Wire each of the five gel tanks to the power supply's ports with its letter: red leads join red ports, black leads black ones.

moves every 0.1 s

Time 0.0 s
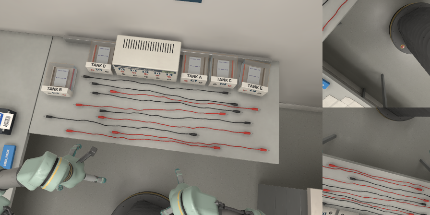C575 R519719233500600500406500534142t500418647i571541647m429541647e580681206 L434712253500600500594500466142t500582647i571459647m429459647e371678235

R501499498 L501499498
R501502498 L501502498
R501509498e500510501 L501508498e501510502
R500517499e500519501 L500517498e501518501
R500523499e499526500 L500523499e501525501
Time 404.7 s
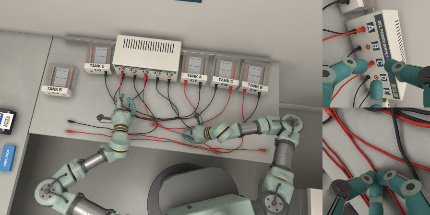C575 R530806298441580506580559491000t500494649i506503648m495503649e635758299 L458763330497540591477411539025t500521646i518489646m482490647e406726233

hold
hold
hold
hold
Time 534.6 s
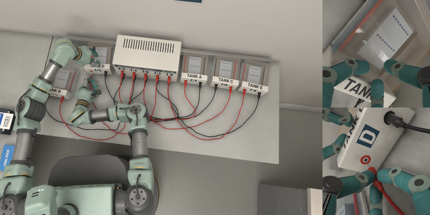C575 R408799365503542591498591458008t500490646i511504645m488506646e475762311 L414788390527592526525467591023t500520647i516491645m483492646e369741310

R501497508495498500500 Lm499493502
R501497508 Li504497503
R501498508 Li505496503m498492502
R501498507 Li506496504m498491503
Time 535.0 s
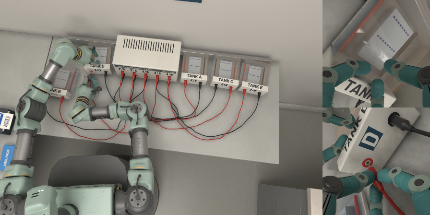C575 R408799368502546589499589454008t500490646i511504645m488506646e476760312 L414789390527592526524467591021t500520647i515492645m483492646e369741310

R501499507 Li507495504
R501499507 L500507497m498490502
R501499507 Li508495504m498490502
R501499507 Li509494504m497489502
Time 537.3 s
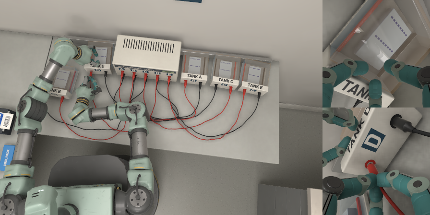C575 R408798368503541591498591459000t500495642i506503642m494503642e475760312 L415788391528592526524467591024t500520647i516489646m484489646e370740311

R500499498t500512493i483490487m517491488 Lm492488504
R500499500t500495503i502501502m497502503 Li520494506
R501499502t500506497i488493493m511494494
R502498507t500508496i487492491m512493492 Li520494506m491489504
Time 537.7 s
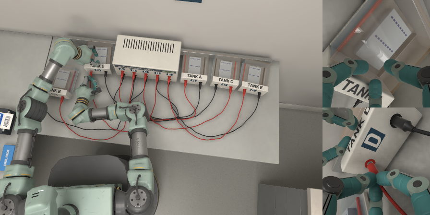C575 R408798368503541591498591459000t500493644i507504644m493504644e474761312 L415788391528592526524467591024t500520647i517490646m484489647e370740311

R504498511t500497502i501501501m498502502 L499511496
R505497514t500499501i497499499m502500500 Li520493505
R506498516 Lm490488503
R505498514t500501499m504497498
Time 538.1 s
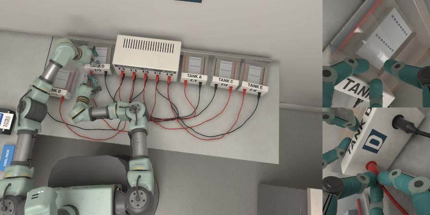C575 R408798369502541591498591459003t500492645i508506645m491506645e475759312 L415788390528592527524466591023t500520647i518491646m484491646e370740310

R505498513
R504498513 Li520491506m489486504
Li519490506
hold
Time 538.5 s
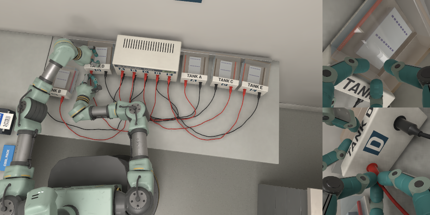C575 R408798370502542591498591458003t500493644i508506645m491506645e475759312 L415788390528592527524466591023t500520647i518491646m483491646e370740310

Li520489506m489486504
hold
Lm488486504
R504498508 L499509498i520488506
R502498503t500497501i499498499m501498499 L499502499m488485504
R501498497500500500500t500491502i505502501m496502501 L500495500
R500498493t500488503i509504502m492504502 L500493499
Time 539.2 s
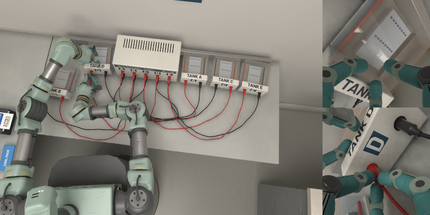C575 R408798370503542591498591458009t500487645i510507645m490507644e475759312 L415788391527593527525467591028t500520647i519489648m481487648e371740311

R500494489t500490502i510504503m491504503 L500491497
R499481484m492504502 L499479493i516491503m492490502
R498465483t500498500m497502501e502490504 L498463489i510494501m496494501e491481500
R498450482i501501500m499500500e501483506 L498445484i503497500m501501500
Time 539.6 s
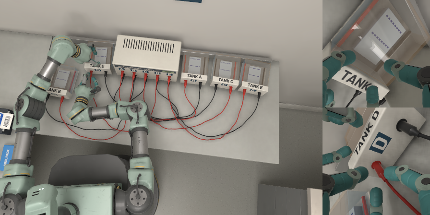C575 R408793367502542591498591458026t500479647i518510647m482511647e476759312 L415781390527593526525467591048t500520647i535480651m473477650e369737311

R498441482 L498432479i487507497m508510498
R498436481 L497428475501500500500i484509496m509511497
R498435481 L497428472i486508496m507508497
R497438482 L497433473m504504498
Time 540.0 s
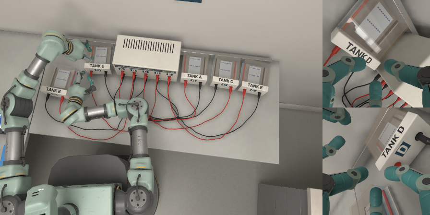C575 R407774361502542591498591458026t500479647i518511647m482510647e475754314 L414760383527592527525466591028t500520647i520489648m481488647e362728311

R498445484 L497440475
R498461488 L499457481500500500500
hold
hold
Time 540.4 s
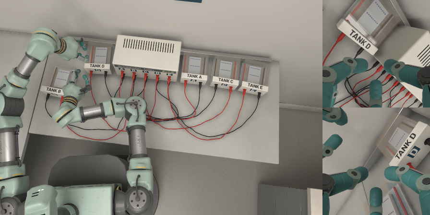C575 R406763358502542591498591458026t500479647i518511647m481510647e473751315 L413748378527592528524466591025t500520647i519490647m482489647e358720310

hold
hold
hold
R501498498
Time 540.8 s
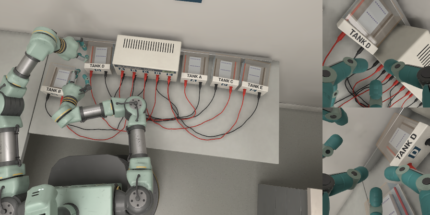C575 R406763358502542591498591458026t500479647i518511647m481510647e473750315 L413747378527592527525466591025t500520647i519490647m482489647e358719310

hold
L500498498
R501498498
hold
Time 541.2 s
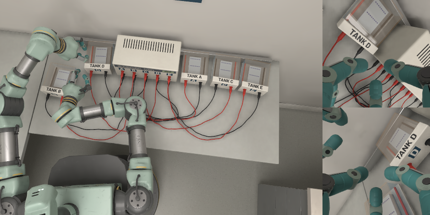C575 R406762358502542591498591458026t500479647i518511647m481510647e473750315 L413747378527592527525466591025t500520647i519490647m482489647e358719310

hold
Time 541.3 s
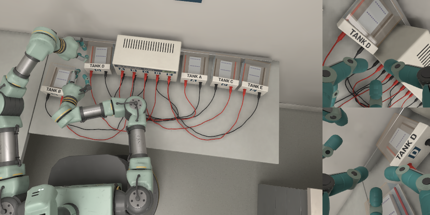C575 R406762358502542591498591458026t500479647i518511647m481510647e473750315 L413747378527592527525466591025t500520647i519490647m482489647e358719310

hold
hold
hold
hold
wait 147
done
